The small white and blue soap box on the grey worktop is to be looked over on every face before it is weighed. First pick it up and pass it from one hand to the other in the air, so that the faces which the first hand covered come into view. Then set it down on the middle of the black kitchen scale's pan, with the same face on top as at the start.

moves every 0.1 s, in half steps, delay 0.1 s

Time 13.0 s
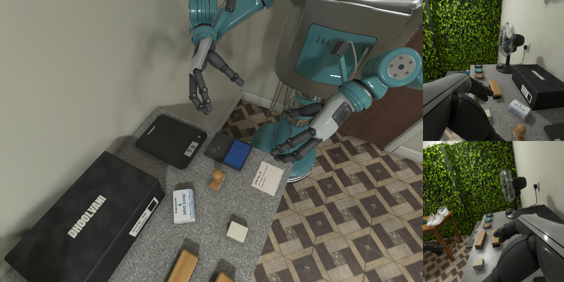C557 R505591342558557442430500429096t515488623i521606624m504606625e493612443 L537599318435572523535501594096t515512623i521394624m504394625e650567322

Re491514485 Le498514494
Re491512487 Le498512496
Re493512487 Le498512496
Re493510489 Le498512496
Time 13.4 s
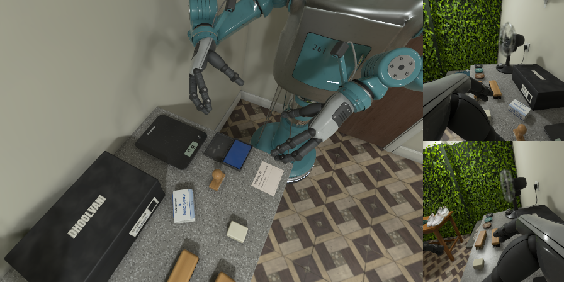C557 R505591342559557442430500429096t515488623i521606624m504606625e491615440 L537599318435572523535501594096t515512623i521394624m504394625e650569321

Re493510489 Le498510496
L500502500
Re495506492 Le498508498
R502502500
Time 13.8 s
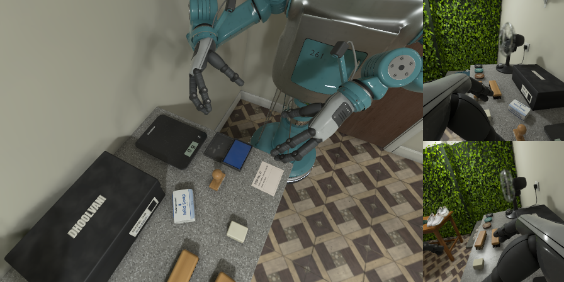C557 R505591342558557442430500429096t515488623i521606624m504606625e490617438 L537599318435572523535501594096t515512623i521394624m504394625e650571320

Re498506494 Le498508498
hold
L500502500
hold
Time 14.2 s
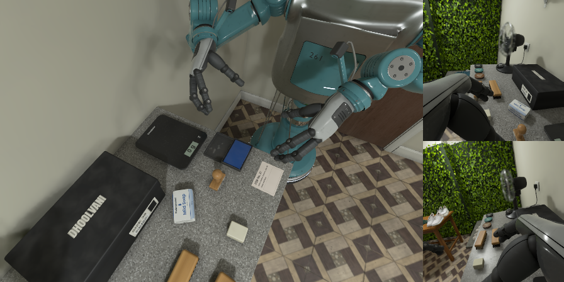C557 R506591342559557442430500429096t515488623i521606624m504606625e489618437 L537599318435572523535501594096t515512623i521394624m504394625e650573320

hold
hold
R498500500 L500500500
Re498502494 Le500502498
hold
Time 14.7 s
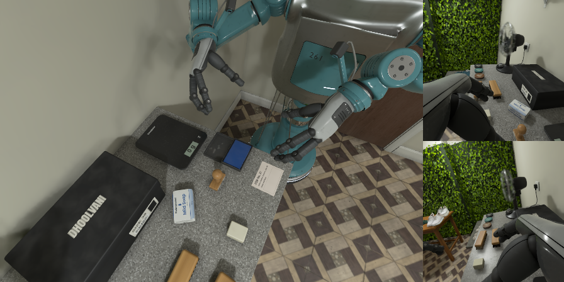C557 R505591342559557442430500429096t515488623i521606624m504606625e489618437 L537599318435572523535501594096t515512623i521394624m504394625e650572320

Re495506490 Le498506498
R502498500e493506489 L500498500e498508496
Re493508487 Le498512496
R500498500e493508487 Le498510496
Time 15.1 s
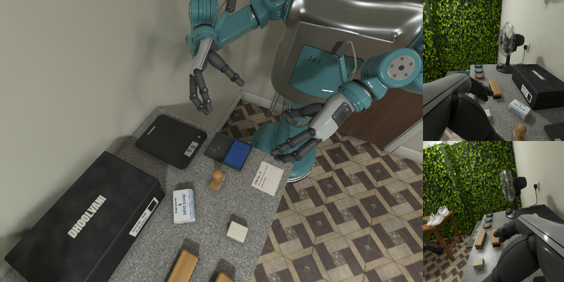C557 R506591342559557442430500429096t515488623i521606624m504606625e488620435 L537599318435572523535501594096t515512623i521394624m504394625e650574319

Re491510485 Le498512496
Re490510481 L500498500e498514494
Re490512479 Le496516494
R500498500e488512477 Le496518494
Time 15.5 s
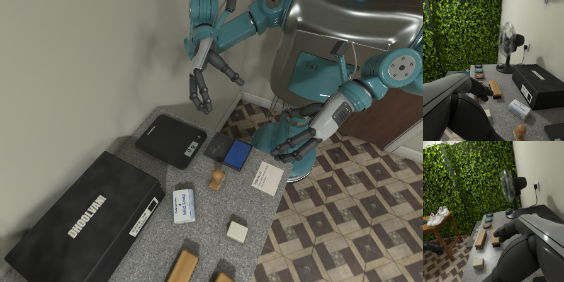C557 R505591342558557442430500429096t515488623i521606624m504606625e487622432 L537599318435572523535501594096t515512623i521394624m504394625e649576318

Re488512477 Le495518492
Re488512475 Le493520493
Re488512473 Le493520493
Re488514471 Le493522493
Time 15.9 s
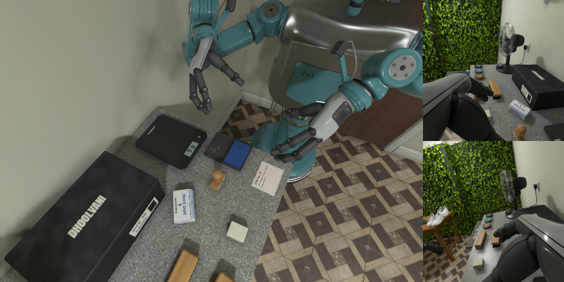C557 R506591342558557442430500429096t515488623i521606624m504606625e484625427 L537599318435572523535501594096t515512623i521394624m504394625e648580317

Re488512471 Le491522493
Re488512471 Le491524493
Re490510471 Le491524493
Re490510471 Le491522493
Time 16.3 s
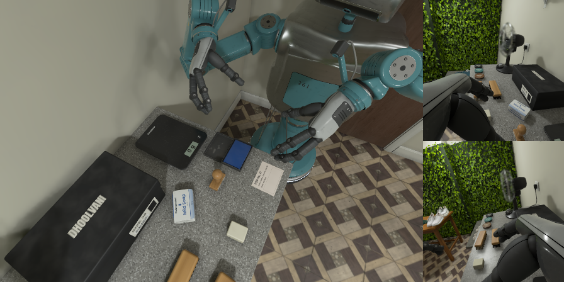C557 R505591342558557442430500429096t515488623i521606624m504606625e481628421 L537599318435572523535501594096t515512623i521394624m504394625e647585315

Re490510471 Le489522493
Re490510471 Le489524493
Re492508471 Le489524493
Re492508473 Le487524493
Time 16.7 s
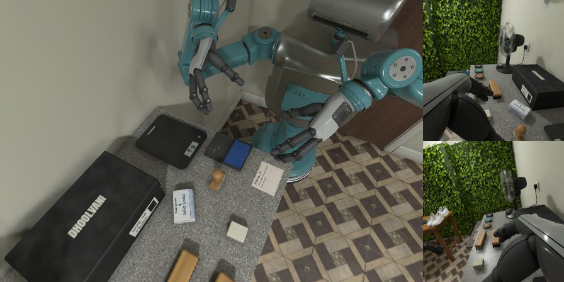C557 R505591342558557442430500429096t515488623i521606624m504606625e479630415 L537599318435572523535501594096t515512623i521394624m504394625e644590314

Re494506472 Le487524493
Re494506472 Le488522495
Re494506472 L500500500e488522495
Re496506472 Le486524495
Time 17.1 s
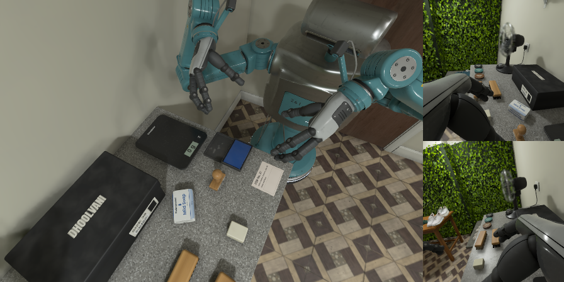C557 R506590342559557442430500429096t515488623i521606624m504606625e478631409 L537599318435572523535501594096t515512623i521394624m504394625e642595312

Re496506474 L500500500e486522495
R500500500e496504476 Le486522497
R500502500e498504476 Le486522497
Re498504480 Le488518497
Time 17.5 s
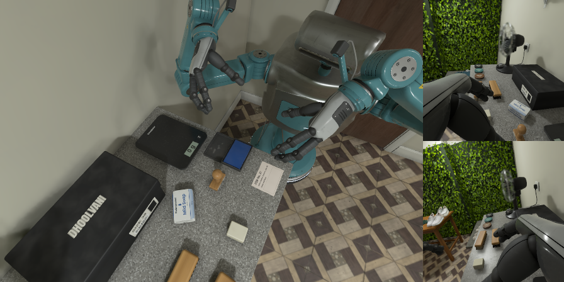C557 R505591342558557442430500429096t515488623i521606624m504606625e477633403 L537599318435572523535501594096t515512623i521394624m504394625e639600311

Re501502484 L500502500e490514499
Re501502488 Le492512499
Re499504490 Le492512499
R498504498
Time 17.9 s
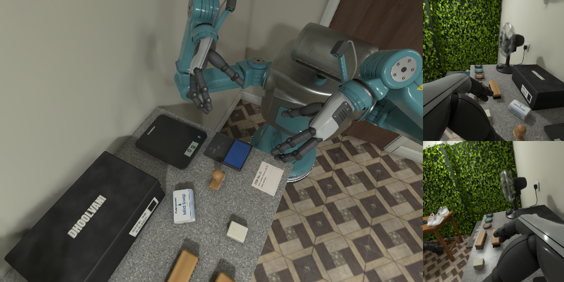C557 R506590342559557442430500429096t515488623i521606624m504606625e477633399 L537599318435572523535501594096t515512623i521394624m504394625e637604311

Re499502492 Le494508498
hold
L500504498
R500502498
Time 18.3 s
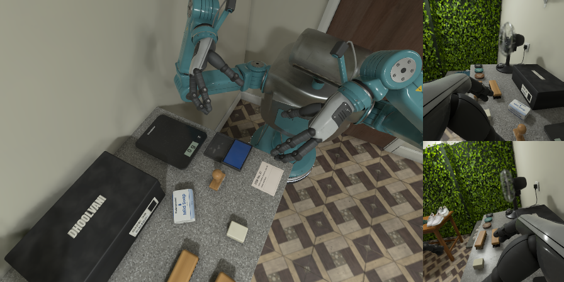C557 R505591342559557442430500429096t515488623i521606624m504606625e477634398 L537599318435572523535501594096t515512623i521394624m504394625e636605311

hold
hold
hold
hold
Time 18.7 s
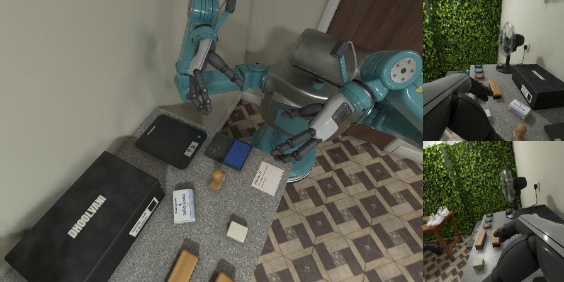C557 R505591342559557442430500429096t515488623i521606624m504606625e476634398 L537599318435572523535501594096t515512623i521394624m504394625e636605311

L485514491502496500500
L469528482502492500500
L450544474502488502500
L439554469502484502500
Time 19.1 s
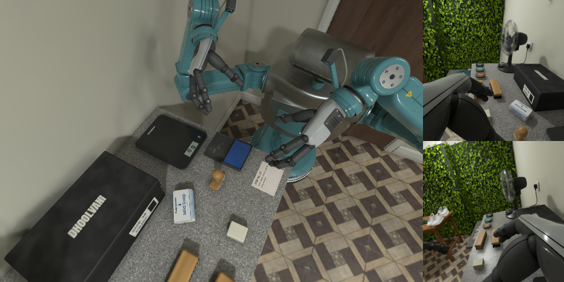C557 R505591342559557442430500429096t515488623i521606624m504606625e476634398 L533603316434572521531500595096t515512623i521394624m504394625e634606311

L435560465504482502500
L433560465504482502500
L433560465502482502500
R500500500 L433562465502482502500
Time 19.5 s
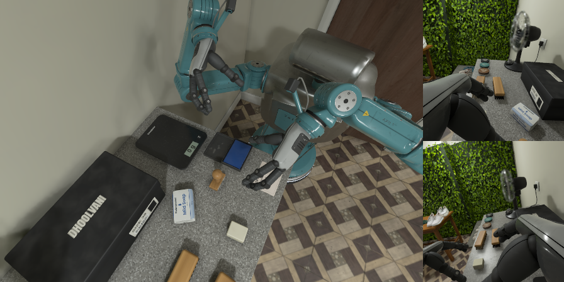C557 R505591342558557442430500429096t515488623i521606624m504606625e476634398 L519615308431571515519498598096t515512623i521394624m504394625e624611311

L433562463502482504500
L433560465502482504500e443524521
L431562469502484502500e442520527
L431562471502486502500e438522533
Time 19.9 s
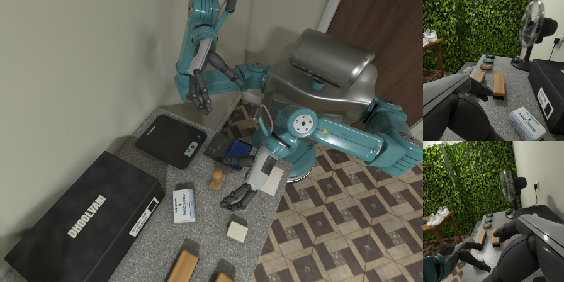C557 R505591342558557442430500429096t515488623i521606624m504606625e476634398 L504628300428569507506496600096t515512623i521394624m504394625e611617314

L434562477502488502500
L439558485500490502500
L449550492500494502500
L462536497
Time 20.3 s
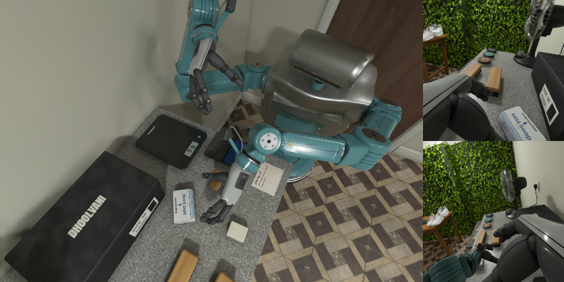C557 R505591342559557442430500429096t515488623i521606624m504606625e477634398 L491641296427569503499495600096t515512623i521394624m504394625e598623321

L480518500
L494508500
hold
hold
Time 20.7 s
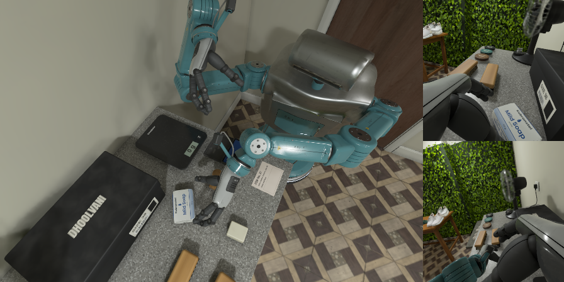C557 R505591342559557442430500429096t515488623i521606624m504606625e477634398 L487645296427568502498494600096t515512623i521394624m504394625e593627325

L488518499
L478536500
L474544498
L476540498t500498501i500502501m500503500
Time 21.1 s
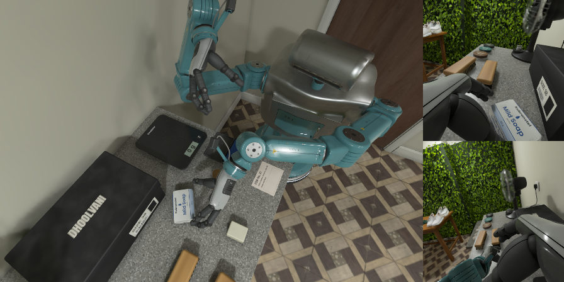C557 R505591342559557442430500429096t515488623i521606624m504606625e476634398 L484650296427568503498494600096t515512623i521394624m504394625e591629326

L480534500t500496501i500505501m500505500
L484526499t500496501m500505500
L492514497t500494501i500506500m500505500
Lt500498501i500501500m500505500
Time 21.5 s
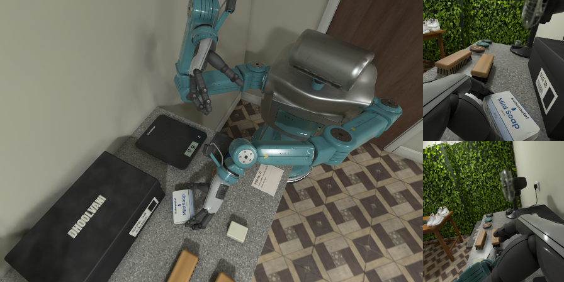C557 R505591342559557442430500429096t515488623i521606624m504606625e477634398 L480656295427568503498494600096t515510624i521399625m504399625e586634331

Lm500505500
L500502500t500497501i500502501m500501500
Lt500485503i500510502m500502501
Lt500474503i499516502m500506500
Lt500468503i499521502m500510501
Lt500470502m500510500
Lt500472502i499521502m500510500
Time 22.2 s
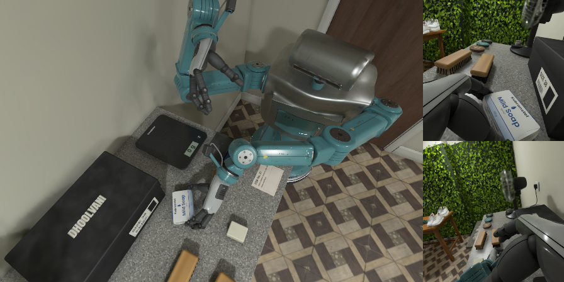C557 R505591342559557442430500429096t515488623i521606624m504606625e476634398 L480656295427568502498495600089t515505625i521401625m505401625e586635331

hold
L500500500
R492506503 L504484500
R484512505e488510521 L510464499
R477518510502498500500e481512538 L518440503500504500500
R471522512e479516544 L525424510500508500500
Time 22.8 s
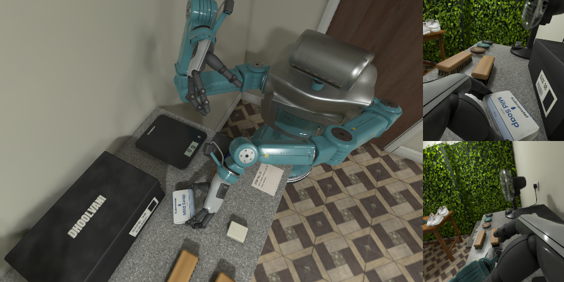C557 R504592342559557442430500429096t515488623i521606624m504606625e475635400 L481653295427568502498495600088t515504625i521401625m504401625e587633330

R465528515500498502500e478522552 L534420525500518500500e547448466
R461532515500496502500e479524558 L540430543500530500500t502473502
R459534515e481528560 L540448549500536500500
R457536515502496500500e486528549 L536464553500538500500e557474459
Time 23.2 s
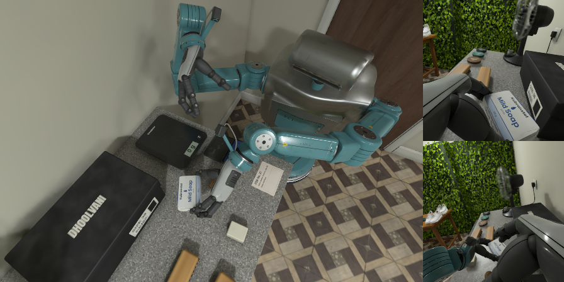C557 R497598345559558444431500427096t515488623i521606624m504606625e471639410 L488637301428568511511495599088t515504625i521401625m504401625e596623323

R457538515502496502500 L533474556500538500500e552478468
R459538513 L533476556502540500500e546482472
R465540509502498502500 L532478554502540500500e538488475
R472542504502496502500 L532478554502538500500e534494479
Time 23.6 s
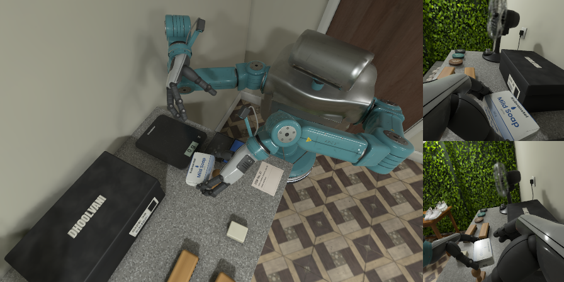C557 R488606348560559446433500426096t515488623i521606624m504606625e468646420 L495631313434568530537495593088t515504625i521401625m504401625e607619316

R490536495 L533478556502538500500e526500480
R496500502 L494502500500498500500
L480512476
hold
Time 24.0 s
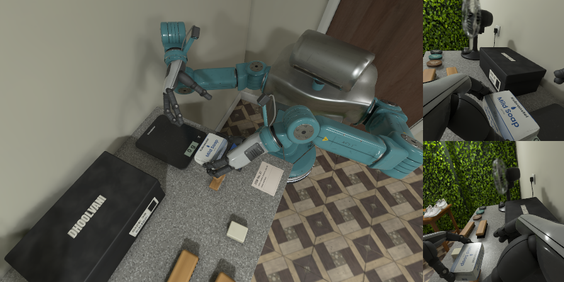C557 R485610349560560447434500425096t515488623i521606624m504606625e468649422 L500628321440568541553495585088t515504625i521401625m504401625e611618313

hold
hold
hold
Re501504488
Re502508478
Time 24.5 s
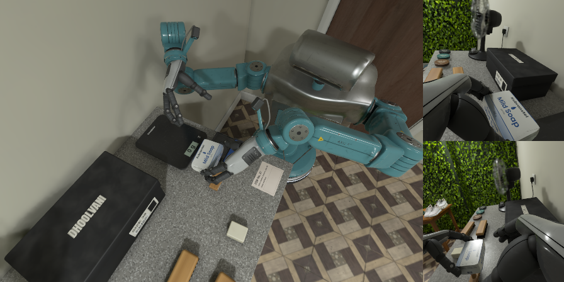C557 R485610349560560447434500425096t515488623i521606624m504606625e468649422 L499628319438568539549495587088t515504625i521401625m504401625e610617314

Re504510472
hold
hold
hold
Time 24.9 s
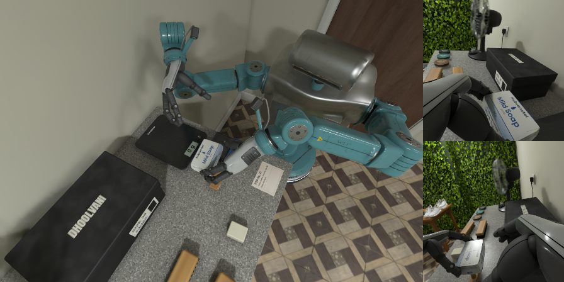C557 R485610349561559447434500425096t515488623i521606624m504606625e468650418 L499628319438568539549495587088t515504625i521401625m504401625e610617314

hold
R505498488500498500500 L509494493500502500500
R512498471502496502500 L519488488500504500500
R518498452502494504500 L528482480500506500500
R522498444502494504500 L532478477500508500500
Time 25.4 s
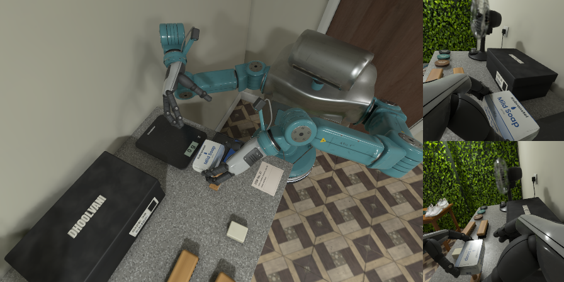C557 R486610346561560449435500424096t515488623i521606624m504606625e469650415 L501627318439568540550495586088t515504625i521401625m504401625e612618313

R525496436502494504500 L538476475500510500500
R529496431502492504500 L544474470500512500500t502474502m499510501
R527496434502492504500 L542474473500510500500
R523496440502494504500 L534476475500508500500
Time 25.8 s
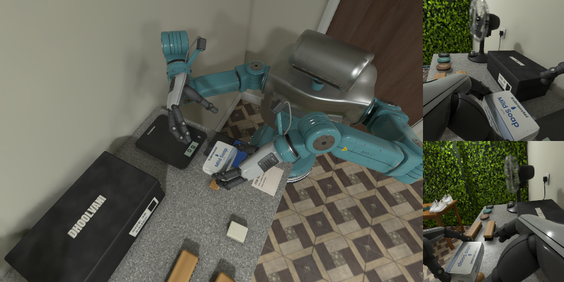C557 R491609333562563453440500420096t515488623i521606624m504606625e472646404 L509623312442568544556495583088t515504625i521401625m504401625e618618309

R518496454502494504500 L527482482500508500500
R513498467 L521488486
R507500481 L509494493
hold
